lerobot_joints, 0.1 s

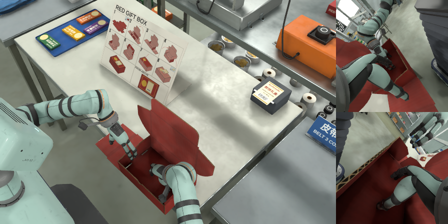R joints 41 33 -47 101 87 -75 -13, 416 -30 814, 4 2 -100, 4 100 2, 75, tips 13 -6 103, 18 80 106, 4 84 105. L joints 31 41 -25 124 102 -100 10, 368 113 908, -3 0 -100, -18 98 0, 81, tips 13 11 103, 18 -89 104, 3 -90 105. Torso joints 255. Base. Camera 87 -444 1870, 42 46 -78, 73 -68 -1
{"right_j1.pos": 41.1, "right_j2.pos": 33.0, "right_j3.pos": -46.7, "right_j4.pos": 100.7, "right_j5.pos": 87.5, "right_j6.pos": -75.1, "right_j7.pos": -13.2, "right_grip.pos": 93, "right_thumb_x.pos": 12.9, "right_thumb_y.pos": -6.1, "right_thumb_z.pos": 103.4, "right_index_x.pos": 18.3, "right_index_y.pos": 79.7, "right_index_z.pos": 105.7, "right_middle_x.pos": 3.6, "right_middle_y.pos": 83.8, "right_middle_z.pos": 105.4, "left_j1.pos": 31.0, "left_j2.pos": 41.1, "left_j3.pos": -25.2, "left_j4.pos": 123.7, "left_j5.pos": 102.0, "left_j6.pos": -100.5, "left_j7.pos": 9.9, "left_grip.pos": 100, "left_thumb_x.pos": 12.7, "left_thumb_y.pos": 10.7, "left_thumb_z.pos": 103.2, "left_index_x.pos": 17.6, "left_index_y.pos": -89.3, "left_index_z.pos": 104.1, "left_middle_x.pos": 3.3, "left_middle_y.pos": -89.6, "left_middle_z.pos": 105.2, "t1.pos": 254.9, "forward.pos": 0.0, "left.pos": 0.0, "turn_left.pos": 0.0}

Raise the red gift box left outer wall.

{"right_j1.pos": 40.7, "right_j2.pos": 32.6, "right_j3.pos": -47.0, "right_j4.pos": 99.5, "right_j5.pos": 87.1, "right_j6.pos": -74.8, "right_j7.pos": -14.1, "right_grip.pos": 73, "right_thumb_x.pos": 13.9, "right_thumb_y.pos": 2.9, "right_thumb_z.pos": 104.4, "right_index_x.pos": 18.4, "right_index_y.pos": 78.6, "right_index_z.pos": 105.9, "right_middle_x.pos": 3.6, "right_middle_y.pos": 75.9, "right_middle_z.pos": 106.2, "left_j1.pos": 31.2, "left_j2.pos": 41.1, "left_j3.pos": -25.2, "left_j4.pos": 123.5, "left_j5.pos": 102.1, "left_j6.pos": -100.5, "left_j7.pos": 9.8, "left_grip.pos": 100, "left_thumb_x.pos": 12.8, "left_thumb_y.pos": 10.3, "left_thumb_z.pos": 103.0, "left_index_x.pos": 18.0, "left_index_y.pos": -89.3, "left_index_z.pos": 104.3, "left_middle_x.pos": 3.3, "left_middle_y.pos": -89.6, "left_middle_z.pos": 105.0, "t1.pos": 254.3, "forward.pos": 0.0, "left.pos": -0.1, "turn_left.pos": 0.0}
